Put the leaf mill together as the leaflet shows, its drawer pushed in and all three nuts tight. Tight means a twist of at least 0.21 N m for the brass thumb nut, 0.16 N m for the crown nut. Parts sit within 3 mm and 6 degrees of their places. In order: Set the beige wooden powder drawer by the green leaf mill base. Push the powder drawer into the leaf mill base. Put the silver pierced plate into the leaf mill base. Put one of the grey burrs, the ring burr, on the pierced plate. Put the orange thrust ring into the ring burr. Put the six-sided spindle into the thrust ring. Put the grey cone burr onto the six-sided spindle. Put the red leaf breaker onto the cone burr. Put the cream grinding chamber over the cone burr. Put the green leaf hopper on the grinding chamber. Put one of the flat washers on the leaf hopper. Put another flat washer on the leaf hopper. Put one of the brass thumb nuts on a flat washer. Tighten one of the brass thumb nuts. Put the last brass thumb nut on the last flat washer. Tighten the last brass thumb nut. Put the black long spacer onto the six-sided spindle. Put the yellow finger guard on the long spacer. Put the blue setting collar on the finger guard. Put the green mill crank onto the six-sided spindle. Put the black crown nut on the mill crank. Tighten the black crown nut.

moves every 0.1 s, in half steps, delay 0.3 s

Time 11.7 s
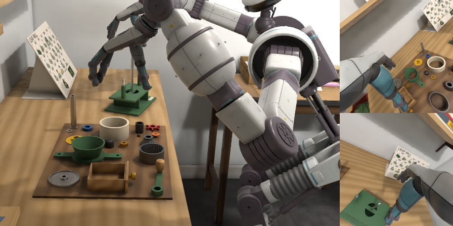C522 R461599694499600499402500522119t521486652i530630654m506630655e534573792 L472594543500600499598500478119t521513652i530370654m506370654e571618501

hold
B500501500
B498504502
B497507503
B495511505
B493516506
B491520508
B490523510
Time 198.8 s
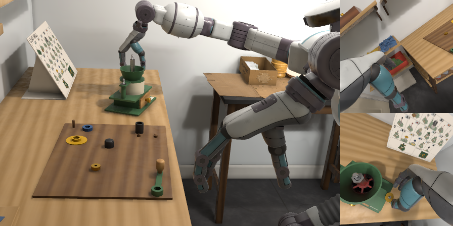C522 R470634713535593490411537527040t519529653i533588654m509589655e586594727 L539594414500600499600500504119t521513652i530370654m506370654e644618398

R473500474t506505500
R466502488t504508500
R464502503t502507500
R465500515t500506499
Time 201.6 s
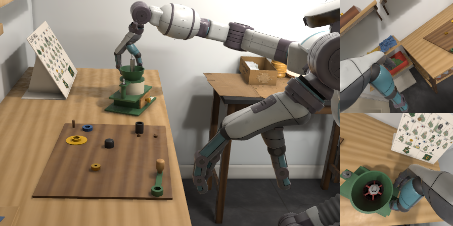C522 R466634705536593489411538527045t523524654i533588654m509589655e580594724 L539594414500600499600500504119t521513652i530370654m506370654e644618398

R513500550t498500500
R534500535t500498500
R548498510
R546498488t501498500
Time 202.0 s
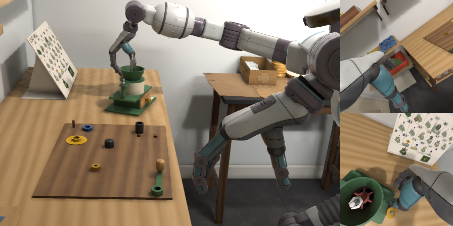C522 R460634711536592489412538527038t521530653i533588654m509589655e576593722 L538594414500600499600500504119t521513652i530370654m506370654e644618398

R533498475
R522500467
R520502460
R518500464t504500501
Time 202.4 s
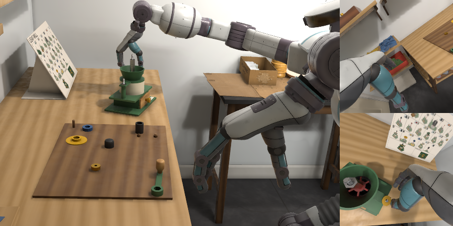C522 R468634715536593490411537527040t521529653i533588654m509589655e584594726 L539594414500600499600500504119t521513652i530370654m506370654e644618398

R509500479t504501501
Rt501501500
hold
hold
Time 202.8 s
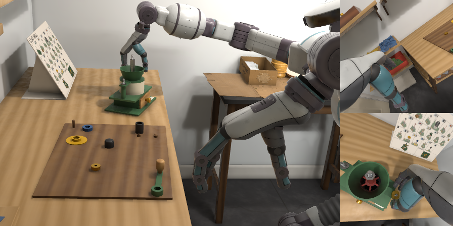C522 R473634708535593490411537527041t521527653i533588654m509589655e588595728 L539594414500600499600500504119t521513652i530370654m506370654e644618398

R504494499500482515500t499502500i500499500m500498500
R508490498501462529500t499500500m500499500e557498527
R514486498501454537500t500507499i500497500m500496499e577498534
R514488498500452539500t500501500i500499500m500498500
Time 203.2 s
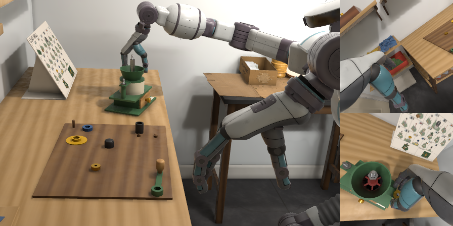C522 R473634708536593489411537527040t522528653i533588654m509589655e588595728 L539594414500600499600500504119t521513652i530370654m506370654e644618398

R513490501500452539500m500499500
R511492501501456535500t500503499i500498499m500498499
R508494500500472523500t500505499i500497499m500497499
R502498499499488511500t500506499i500497500
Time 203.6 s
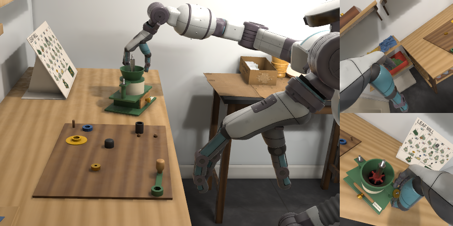C522 R474632707516599498401516500034t522532653i533587654m509586654e600595734 L539594414500600499600500504119t521513652i530370654m506370654e644618398

Rt500497501i500502501m500501501
R498502501t500499501i500499501m500498501
Rt500501501i500496500m500497501
Rm500495500
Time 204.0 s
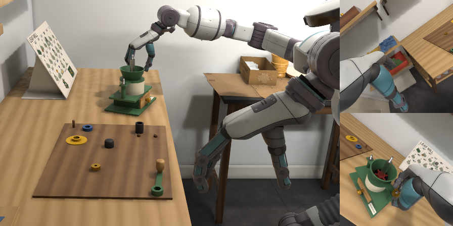C522 R475630707500600501402500479028t522535652i533584654m509583653e610595737 L539594414500600499600500504119t521513652i530370654m506370654e644618398

Rt500504500i500495500m500495500
Rt500504500i500496500m500495500
Rt500504500i500496500m500500499
Rt500504499i500498500m500497499
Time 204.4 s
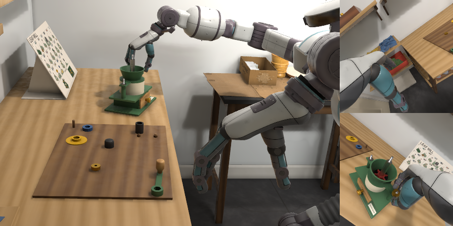C522 R475631708500600500402500479025t522536653i533582654m509581655e610595737 L539594414500600499600500504119t521513652i530370654m506370654e644618398

Rt501515495i499493498m500492497
Rt502521493i499490497m499488496
hold
R500500500500504500500t501520494i498489497
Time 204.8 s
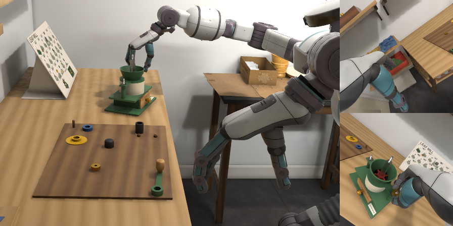C522 R475631708500600500402500479020t522538653i534579655m509579654e610595737 L539594414500600499600500504119t521513652i530370654m506370654e644618398

R499500498500526500500t502523492i498488496m500489495
R499500498500550500500t502526491i498486496m500488495
R499500498500564500500t502523492i498488496m500489496
R500500500500564500500t504526491i497487496m500488495
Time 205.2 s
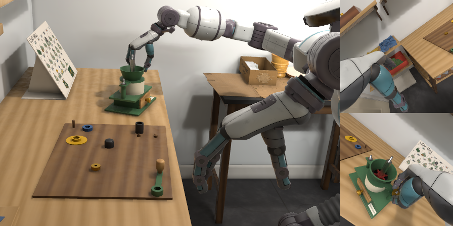C522 R475631708500600500402500482017t522540653i534578655m508576654e610595737 L539594414500600499600500504119t521513652i530370654m506370654e644618398

R500500500502554499500t505529489i497486495m499486494
R500500500502542499500
R500500500502534499500t505527491i498488496m499487495e484494496
R500500500500532500500t505523492i498489496m500489495
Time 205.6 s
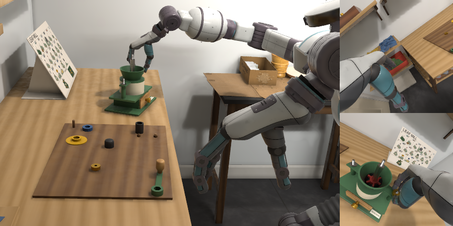C522 R475631707499600499403500523016t520540653i534577654m509576654e610595737 L539594414500600499600500504119t521513652i530370654m506370654e644618398

R500500500500532500500t504520493i498490497m500491496
R500500500502532499500
R500500500501532498500t504522493m500490496
R500500500501532498500
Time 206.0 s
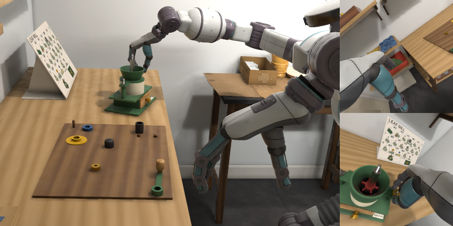C522 R475631707499600500411499546016t521540653i534577654m508576654e607595736 L539594414500600499600500504119t521513652i530370654m506370654e644618398

R500500500500532500500t505522493
R500500500500532500500t505525491i497488496m499488495
R500500500502532499500t506528490i497487495m499487494
R500500500501532498500t506529489i497486495m499486494
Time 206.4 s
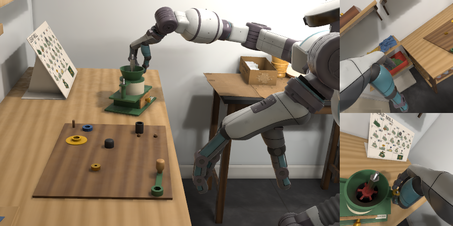C522 R475631707499600500426500567016t520540653i534577654m509576654e601596734 L539594414500600499600500504119t521513652i530370654m506370654e644618398

R500500500501532498500
R502498499500530500500t507529489
R502498499500520500500
hold
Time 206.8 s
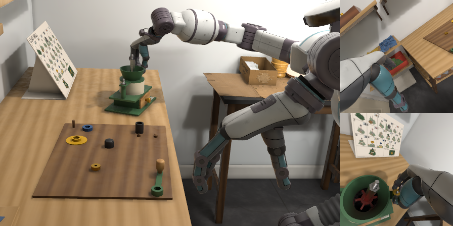C522 R475631707499600500440500580016t520540652i534577654m508576654e597596732 L539594414500600499600500504119t521513652i530370654m506370654e644618398

hold
Rt506522493i498489497m500489496
Rt502508498i499496499m500496499
Rt500499500i500501500m499500500
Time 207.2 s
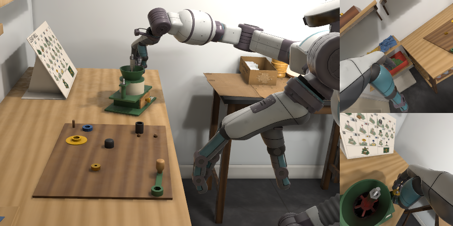C522 R474631707499600500449500586016t519540652i534577654m508576654e593597731 L538594414500600499600500504119t521513652i530370654m506370654e644618398

Rm500501500
Ri500501500
Rt500500499m500501500
Rt500498499i499502499m500503499
Rt501493500i499506499m500507499
Rt502493501i499507500
Rt502495501i500506500m501504500
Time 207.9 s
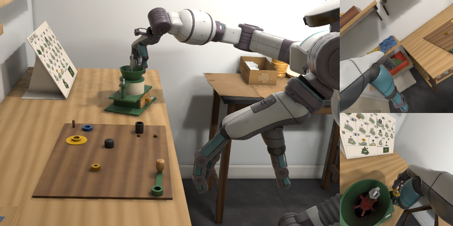C522 R475631707499600500449500586022t519537652i534580655m508579655e593597731 L539594414500600499600500504119t521513652i530370654m506370654e644618398

Rt501499501i500501501
Ri500498500
hold
hold
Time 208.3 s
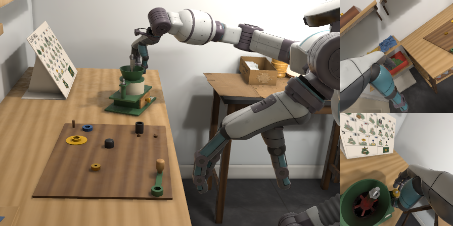C522 R475631707500600500449500586034t521531653i534587654m509585654e593597731 L539594414500600499600500504119t521513652i530370654m506370654e644618398

R500502500500472500500e523492510
R498502501500444500500
R501498504500430500500
R501498504499428502500
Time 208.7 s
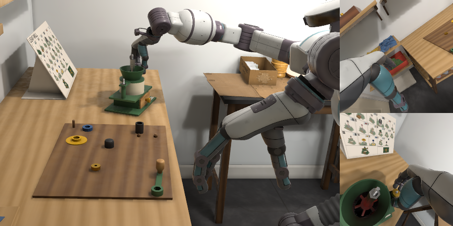C522 R475631707500600500448500586033t521532653i533584654m509585654e593597731 L539594414500600499600500504119t521513652i530370654m506370654e644618398

R499498504499428502500
R499500502499428502500
R499498502497428503500
R499498502496428501500
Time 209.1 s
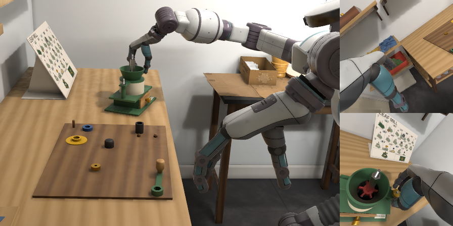C522 R475631707500600501415500552033t521532653i533584654m509585654e602596735 L539594414500600499600500504119t521513652i530370654m506370654e644618398

R499498504496428501500e514492505
R499500502499432502500t500502500m500499501
R499498502499456502500t500506500i500496501m500496501
Ri500496500m500495500
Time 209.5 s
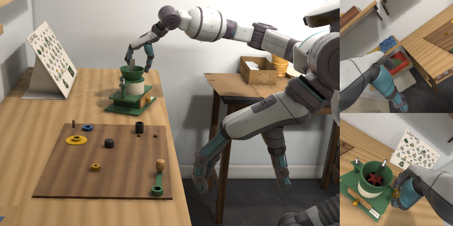C522 R474631707500600501400500505033t521532653i533584654m509585654e609596737 L539594414500600499600500504119t521513652i530370654m506370654e644618398

R498498501498496501500t500505500i500495500m500494500
Rt501500500i500494500m500494500
Rm500495500
R500500500i500495500m500494500
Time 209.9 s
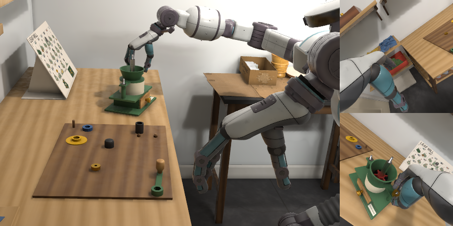C522 R474631707499600500402500479025t521536654i533581655m509581655e609595737 L539594414500600499600500504119t521513652i530370654m506370654e644618398

Ri500499499m500494499
Rt500509498i500496499m499497499
Rt502521494i499491497m499493496
Rt503530490i498487496m499488494
Rt502523493i498490497m499490495
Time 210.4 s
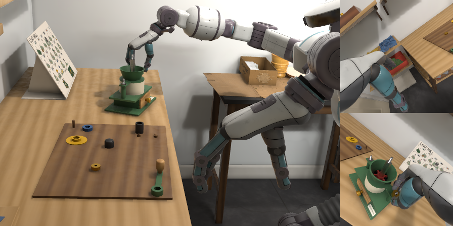C522 R474631707499600500402499479021t522534654i534576655m509575655e610595737 L539594414500600499600500504119t521513652i530370654m506370654e644618398

R500500500500504500500t502523493i498489496m499489495
R500500500500526500500i498488496
R500500500500550500500t503524492
R500500500500554500500t504525492
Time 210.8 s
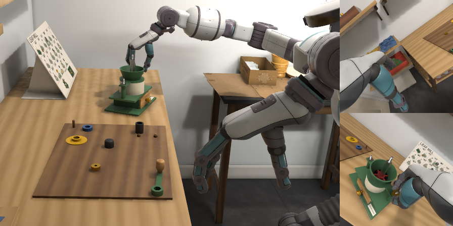C522 R474631707499600500402499479017t521538653i534575655m509575654e610595737 L539594414500600499600500504119t521513652i530370654m506370654e644618398

R500500500500544500500t506527491i497488496m500487494
R498500501500536500500t508529490i497487495m499484493
R500500500502534499500t510531489i496486495
R500500500502534499500
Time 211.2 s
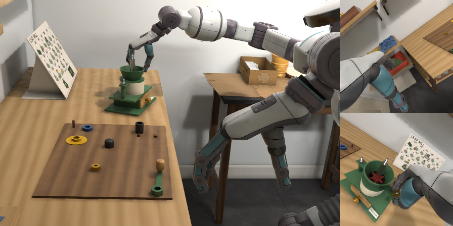C522 R474631707499600499400499504016t518538653i535574654m508576655e610595737 L539594414500600499600500504119t521513652i530370654m506370654e644618398

R500500500502534499500t511531489
R500500500499534498500t512531489
R500500500499534498500
R500500500500534500500
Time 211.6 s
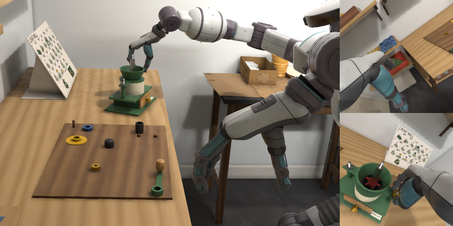C522 R474631707499600500404499528016t516538653i534573654m508575655e609595737 L539594414500600499600500504119t521513652i530370654m506370654e644618398

R499498496502532499500t513531489i497483494
R499498496501532498500e475494492
R498500494501534498500t515531489i497483493m500488494
R498498494500534500500
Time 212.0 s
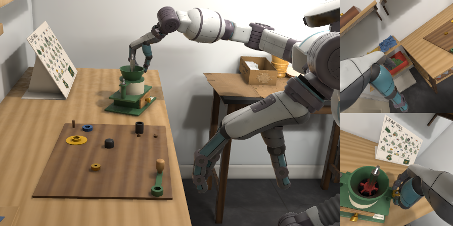C522 R474631708499600499413499549014t516539652i534575655m508572654e606596736 L539594414500600499600500504119t521513652i530370654m506370654e644618398

R498500494500532500500
R498500494501520498500
R499498496501508498500
hold
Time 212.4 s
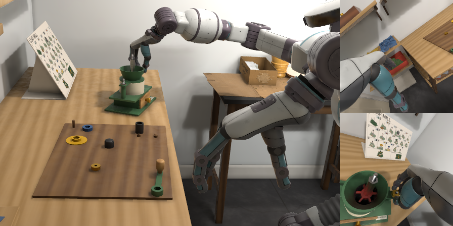C522 R474631708499600499426499568015t516539653i535574654m508573654e601595734 L539594414500600499600500504119t521513652i530370654m506370654e644618398

hold
Rt509521494i497489497m500490496
Rt502505499i499497499m500498499
Rt500499500i500501500m500501500
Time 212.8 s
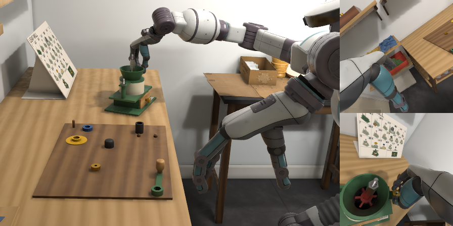C522 R474631707499600500432499574015t519538653i535574654m508574654e598595733 L539594414500600499600500504119t521513652i530370654m506370654e644618398

R499500496
Rt500499500i500501500
Rm500500499
Rt501497499i500503499m500503499
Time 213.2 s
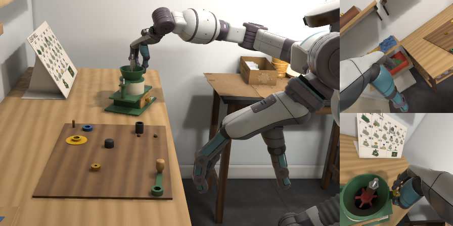C522 R474631707499600500433499574019t518537653i535576655m508576655e598595733 L539594414500600499600500504119t521513652i530370654m506370654e644618398

Rt502493499i500509499m500508499
Rt502494500i499509500m501509500
Rt502497501i499506501m501506501
Rt501500501i499501501m501501501
hold
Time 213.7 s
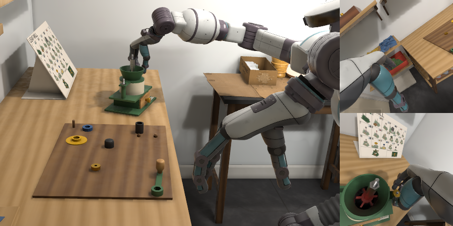C522 R474631707499600500433500574026t519534652i535579654m508580654e598595733 L539594414500600499600500504119t521513652i530370654m506370654e644618398

hold
hold
R501500502500472500500
R501500502500442500500
R501500504498426501500
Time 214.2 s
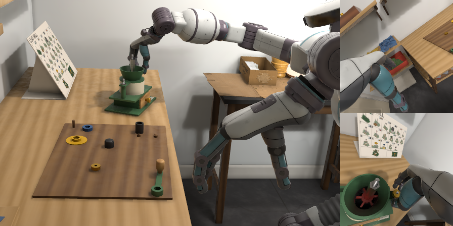C522 R474631707499600500433500574034t521531653i534585655m509585655e598595733 L539594414500600499600500504119t521513652i530370654m506370654e644618398

R501498502499424502500
R501500502499424502500
R501500502499426502500
R499498502496426501500
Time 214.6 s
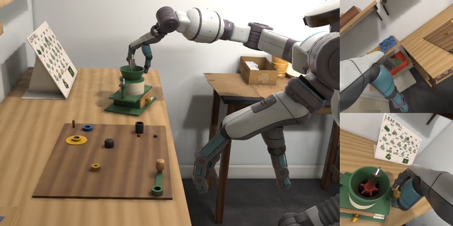C522 R474631707500600500410500543034t521531653i534585655m509585655e604595735 L539594414500600499600500504119t521513652i530370654m506370654e644618398

R499498502496430501500t501503500i500497500m500498500e502492501
R499500502498454501500t501506500i500494500m500494500
R500498500499480502500i500494500
Rt500505500i500493500m500494500
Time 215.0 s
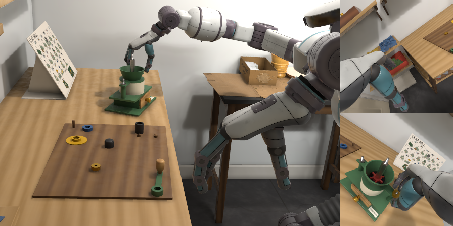C522 R474631707500600500400500493033t521531653i534584655m509585655e610596737 L539594414500600499600500504119t521513652i530370654m506370654e644618398

Rt500499500i500493500m500494500
Rt500499500i500496500m500494500
Rt501507498i499496498m500497498
Rt502520494i498492496m499494496
